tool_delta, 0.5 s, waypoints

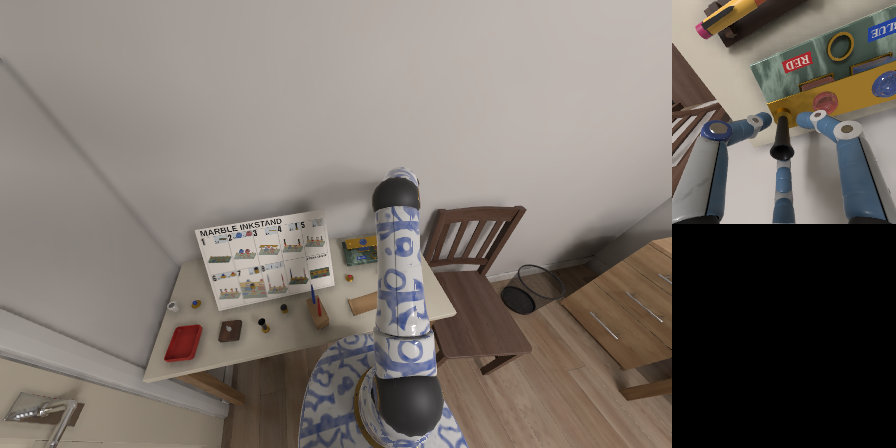R 243 684 641, 2 100 7, -76 -3 64, 34, tips 0 -25 146, 22 12 146, -22 12 147. Base. Camera 1599, 0 70 71, 100 0 0

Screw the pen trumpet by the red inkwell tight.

R500500503498508370501t500501500i500501500m500500500 B500500500
